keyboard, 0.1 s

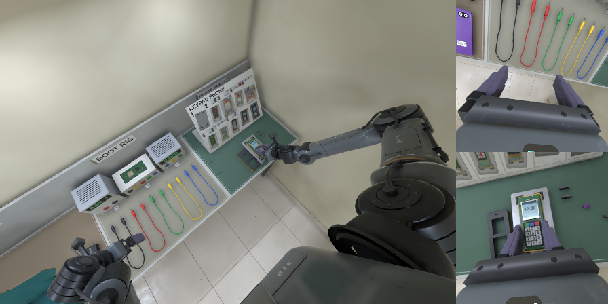R 184 846 395, -43 76 48, 75 1 66, 40. L -342 663 -70, 0 99 16, 71 -11 70, 94. Base. Head -40 66. Camera 890, 0 91 41, 100 0 0

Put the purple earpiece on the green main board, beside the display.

R> r5 z12
